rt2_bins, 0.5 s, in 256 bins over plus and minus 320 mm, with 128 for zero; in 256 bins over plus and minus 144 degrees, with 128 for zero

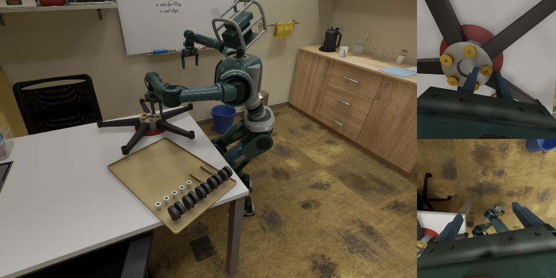R 368 -401 232, 1 0 -100, -70 -72 -1, 110. L 495 104 103, 1 0 -100, -100 8 -1, 36. Base. Camera 84 1297 733, 8 -83 -56, -100 -9 -1

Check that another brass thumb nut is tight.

0 128 128 128 128 128 128 0 128 128 120 128 128 128 239 128 128 128
